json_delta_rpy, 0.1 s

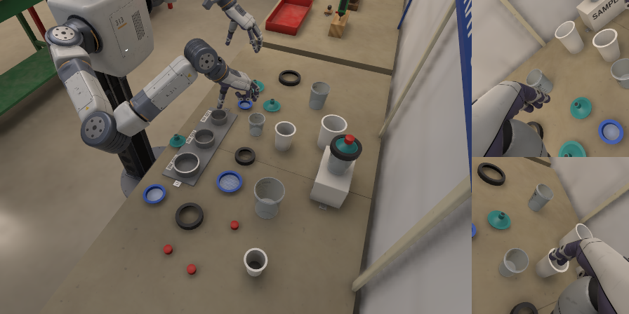R 582 -106 1117, 0 0 -100, 70 71 0, 96, tips 15 -11 123, 23 103 125, 6 105 125, -10 40 68, -22 39 62. L 493 153 1149, 0 0 -100, -100 0 0, 96, tips 15 12 123, 21 -106 124, 4 -106 125, -13 -107 122, -28 -104 102. Base. Camera 867 -770 1731, -25 57 -78, 92 39 -1

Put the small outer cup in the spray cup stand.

{"right": {"position": {"x": 2.1, "y": 5.4, "z": -5.2}, "rotation": {"roll": 0.0, "pitch": 0.0, "yaw": 0.5}, "grip": 0.94, "thumb": {"thumb_x": 0.0, "thumb_y": 2.2, "thumb_z": 0.4}, "middle": {"middle_x": 0.0, "middle_y": -1.2, "middle_z": 0.0}}}
